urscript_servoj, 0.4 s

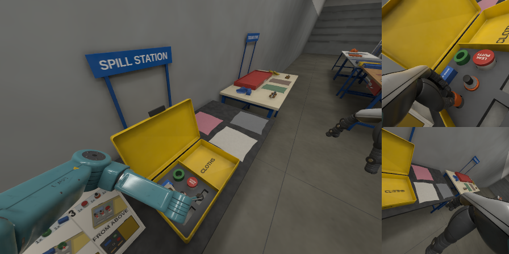R joints 65 71 -28 127 -104 100 -136, 400 -334 468, 0 0 -100, 100 0 0, 96, tips 15 -12 123, 21 106 124, 4 106 125. L joints 64 25 -110 112 31 -104 144, 350 143 92, 0 0 -100, -70 -71 0, 14, tips 15 -31 124, 21 -60 125, 4 -60 125. Torso joints 449. Base. Camera 115 15 700, 79 14 -60, 17 -99 0
servoj([1.1408, 1.2379, -0.4878, 2.2084, -1.8201, 1.7376, -2.3731]) # right
rq_move(0) # right
set_thumb([0.015, -0.012, 0.123]) # right
set_index([0.021, 0.106, 0.124]) # right
set_middle([0.004, 0.106, 0.125]) # right
servoj([1.1091, 0.4299, -1.9169, 1.9595, 0.5325, -1.8086, 2.5156]) # left
rq_move(218) # left
set_thumb([0.015, -0.031, 0.124]) # left
set_index([0.021, -0.060, 0.125]) # left
set_middle([0.004, -0.060, 0.125]) # left
set_torso([0.449])
set_base([0.000, 0.000, 0.0000])

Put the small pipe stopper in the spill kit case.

servoj([1.1370, 1.2395, -0.4885, 2.2099, -1.8217, 1.7339, -2.3725]) # right
servoj([1.1006, 0.4155, -1.9413, 1.9265, 0.5237, -1.7811, 2.5289]) # left
rq_move(254) # left
set_thumb([0.014, -0.045, 0.120]) # left
set_index([0.021, -0.053, 0.123]) # left
set_middle([0.004, -0.054, 0.123]) # left
set_torso([0.450])
set_base([0.000, 0.000, -0.0001])
